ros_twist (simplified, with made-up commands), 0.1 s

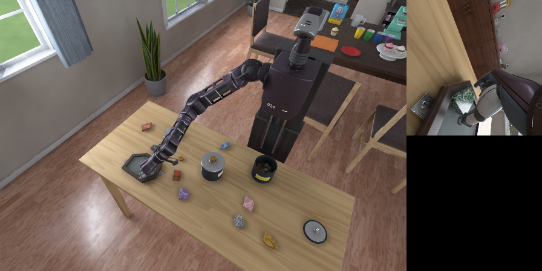R 555 -447 40, 0 -53 -85, 100 -3 2, 45, tips 13 0 105, 13 78 106, 6 37 61, -8 33 53, -18 33 49. Base. Camera 937 104 1049, -56 -33 -76, -53 85 2

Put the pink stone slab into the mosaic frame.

twist: {linear: {x: -0.007, y: 0.033, z: 0.089}, angular: {x: 0.05, y: 0.01, z: 0.09}}
gripper: {position: 0.041}
thumb: {thumb_x: -0.005, thumb_y: -0.016, thumb_z: 0.000}
index: {index_x: 0.000, index_y: 0.017, index_z: 0.000}
middle: {middle_x: 0.000, middle_y: 0.000, middle_z: 0.000}
ring: {ring_x: 0.000, ring_y: 0.000, ring_z: 0.000}
little: {little_x: 0.000, little_y: 0.000, little_z: 0.000}
cmd_vel: {linear: {x: 0.000, y: 0.000}, angular: {z: 0.00}}
